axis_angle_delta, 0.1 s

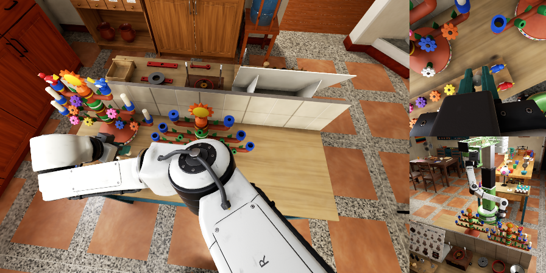R 623 561 174, 45 -3 -89, -7 -100 0, 17. Base. Head 20 63. Camera 502 217 720, 43 16 -89, 35 -94 0

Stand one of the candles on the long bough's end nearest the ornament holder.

position: 4.1 -2.8 2.0; rotation: 0.02 0.10 -0.99 5.8; gripper: 1.2
